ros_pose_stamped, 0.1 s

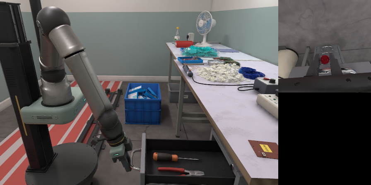R 441 -309 14, 32 0 -95, 0 100 0, 22. Base. Camera 511 -886 561, -4 93 -38, 100 4 0
pose: {position: {x: 0.4406, y: -0.3095, z: 0.0136}, orientation: {x: 0.000, y: 0.987, z: 0.002, w: 0.160}}
gripper: {position: 0.0220}
base: {forward: 0.0000, left: 0.0000, turn_left: 0.000}

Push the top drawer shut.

pose: {position: {x: 0.4856, y: -0.3099, z: 0.0134}, orientation: {x: -0.001, y: 0.982, z: -0.001, w: 0.187}}
gripper: {position: 0.0190}
